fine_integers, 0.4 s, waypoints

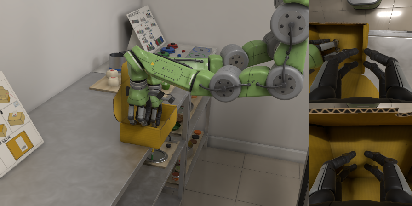R 551 -31 16, 1 0 -100, -2 100 0, 18, tips 18 -18 145, 18 17 144, -18 17 145, -18 -17 145. L 547 117 102, 1 -20 -98, 0 98 -20, 12, tips 19 15 143, 18 -13 143, -18 -13 142, -18 15 144. Base. Camera 114 1332 720, 28 -88 -39, -95 -31 3
55067,-3113,1567,-284,31354,-59,1815,1849,-1758,14461,1842,1657,14447,-1842,1665,14467,-1842,-1667,14480,54741,11663,10195,45,31167,-3154,1185,1879,1526,14326,1842,-1259,14275,-1842,-1274,14246,-1842,1538,14389,0,0,0

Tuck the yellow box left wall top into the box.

54846,-3265,709,-279,31430,-25,2706,1848,-2215,14646,1842,2141,14624,-1842,2080,14629,-1842,-2128,14648,54878,10835,10782,-8,30869,-5930,2626,1880,2119,14577,1842,-2152,14669,-1842,-2166,14640,-1842,2146,14635,-12,3,0
